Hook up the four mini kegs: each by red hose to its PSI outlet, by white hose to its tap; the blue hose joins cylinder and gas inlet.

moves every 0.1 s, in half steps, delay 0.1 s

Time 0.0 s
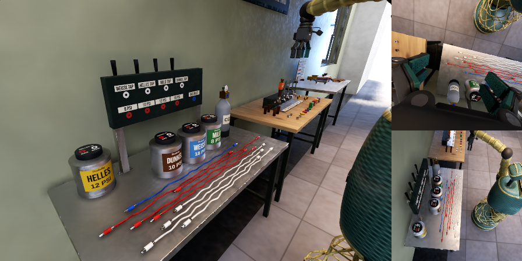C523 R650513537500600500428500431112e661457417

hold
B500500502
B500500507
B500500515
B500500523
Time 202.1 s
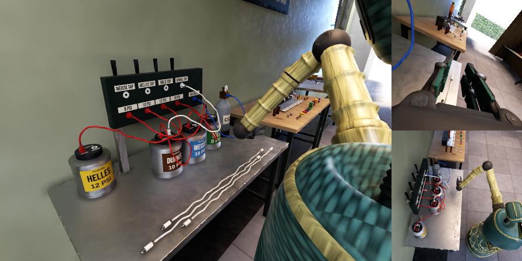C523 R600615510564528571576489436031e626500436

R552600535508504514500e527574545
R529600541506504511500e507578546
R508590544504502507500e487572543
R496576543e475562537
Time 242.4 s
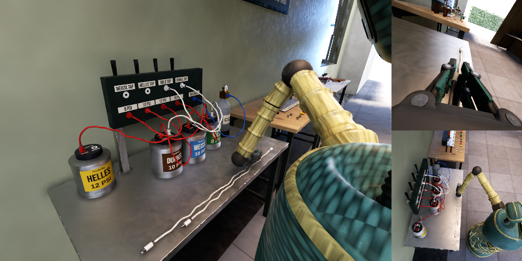C523 R599652505566529569573499431014e609526454

hold
hold
hold
R500500500500500500500
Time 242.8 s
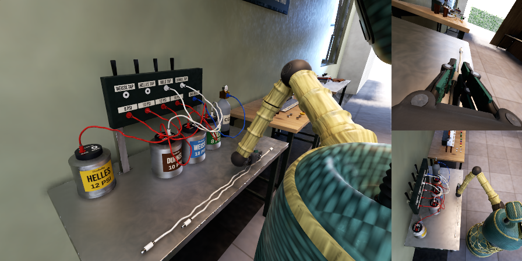C523 R599652505566529569573498431014e608525454

hold
hold
hold
hold
R500500500500500500510
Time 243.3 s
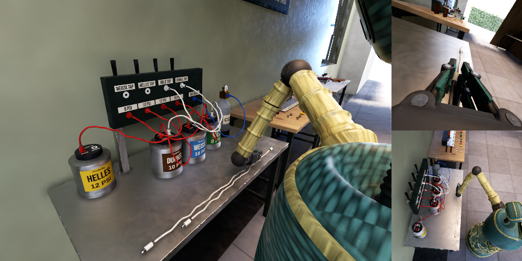C523 R599652505566529569573498431014e608525454

R500500500500500500509
hold
hold
R499500498501500502500
R498502496500498504500
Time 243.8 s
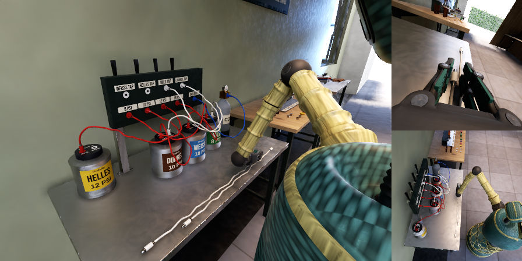C523 R599652505566529569573498431023e608525454

R495496491498498505500
R490482482
R488474482501500502533
R489476488e505486493
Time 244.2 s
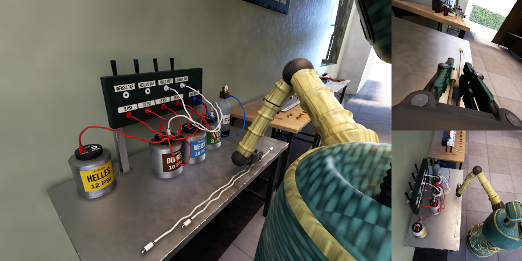C523 R598651504565531570573500432023e609523453

R493486492
hold
hold
hold
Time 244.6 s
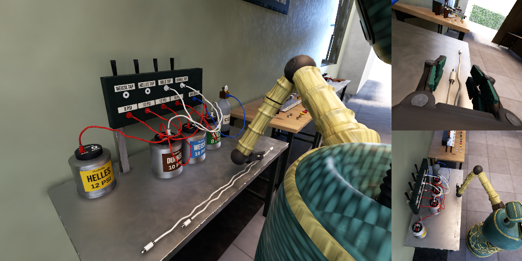C523 R597648502565531570573500432056e610521451

hold
hold
hold
R505506509500500500464
R512514518
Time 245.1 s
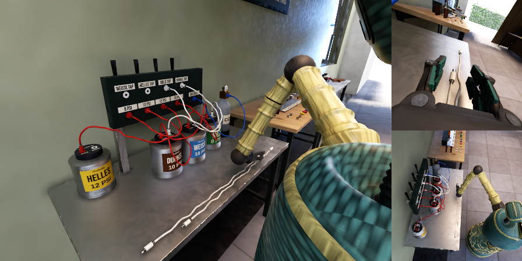C523 R597648502565531570573500432056e610521451

R515518519
R510516515
R498508513500494500500e505508504
R488504511500488500500
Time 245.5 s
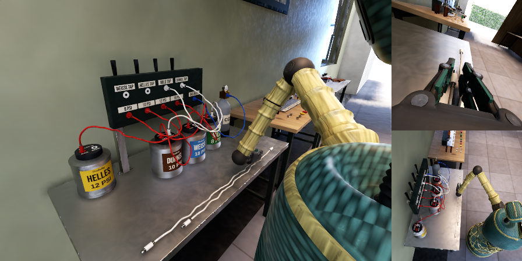C523 R599651506565531570573500432020e610523453

R490510508
R496516502500496500509
R500512500
R499504498500500500500
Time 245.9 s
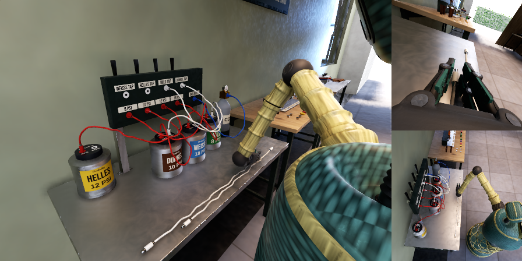C523 R598653508561531573577500436020e609525453

hold
hold
hold
R504502498
R504502498498500501490
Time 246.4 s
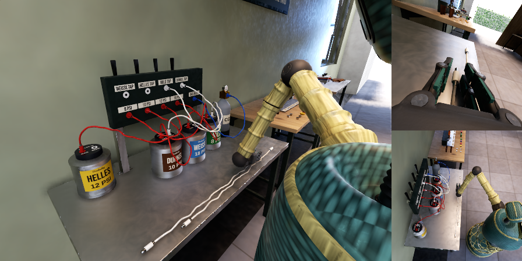C523 R598654508561530573577500436029e608525454

R504502498498500501490
R502502499500500500474
hold
hold
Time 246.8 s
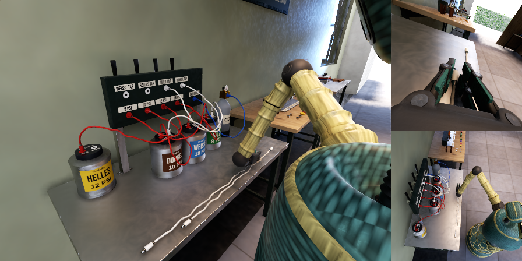C523 R598654507561531573577500436017e609525454

hold
hold
hold
R501492497e512494498
R502478495
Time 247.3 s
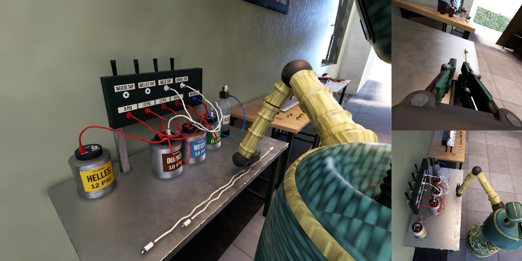C523 R598654507561531573577500436014e609525454

R504454486496502502500
R501432477496502505500e540440469
R491412466490506510500e560426455
R481402462484510516500e572418444
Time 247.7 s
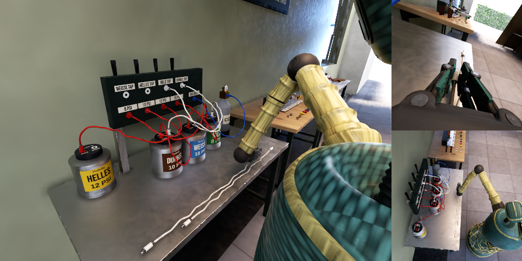C523 R598645505561533572577500436014e614517449

R465394465478516522500e578422439
R450390468471522525500e576434440
R443388472467528527500e564448446
R443386475469532526500e552462458
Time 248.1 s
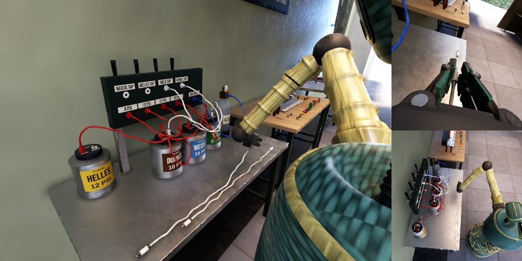C523 R592623497561553559569501428014e630501437

R442386473471536525500e533474468
R442388473471540525500e517480477
R442386473472544524500e502482483
R441386471477548524500e493482488
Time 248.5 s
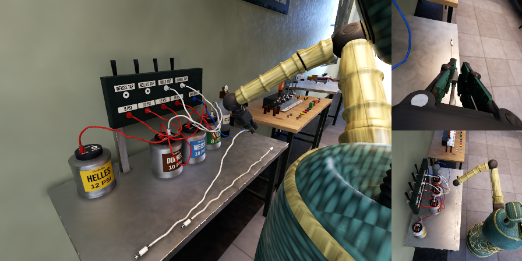C523 R580599492559575530549495413014e638495429

R441386471481552524500e487482489
R440386474486554524500e486482487
R436392478492554527500e486482487
R430400489498552529500e486484487
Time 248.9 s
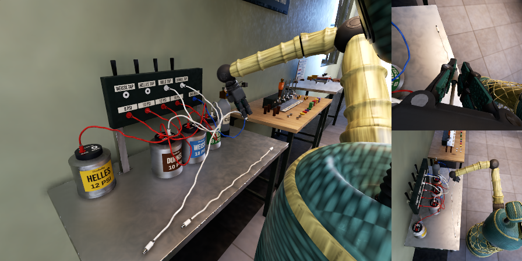C523 R567575486549587499517489402014e637490426

R419420506504550532500
R407440526509548536500
R394460545516544541500
R388474557521540546500e482508512
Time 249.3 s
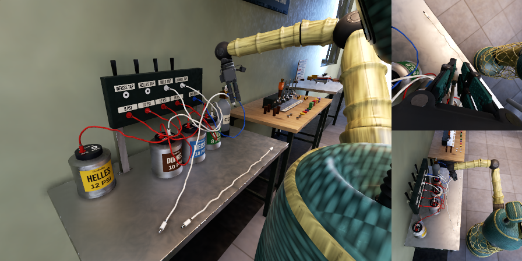C523 R550557487525596487483491402014e632487424

R384480564525536550500e490512515
R389490564528532551500e498512513
R405510555527524545500e502514515
R422538545520516537500
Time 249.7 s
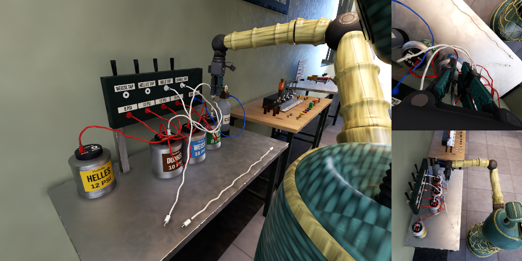C523 R527553500490599502459498409014e628489426

R446574534514510525500
R464602527507506512500
R473614522e481538536
R475612521
